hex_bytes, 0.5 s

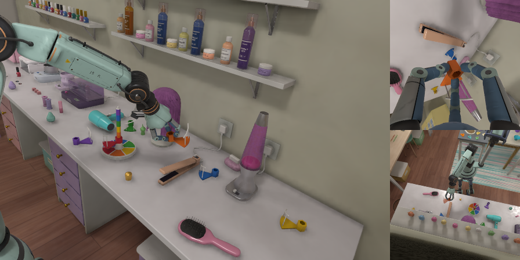R -40 456 821, 41 81 42, 58 -58 57, 26, tips 0 -21 146, 18 10 146, -19 11 147. Base. Camera 693, 6 46 89, 99 -12 0

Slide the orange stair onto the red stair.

CD38D869980F58FBB0EB48008008007FA811808800800800800800800
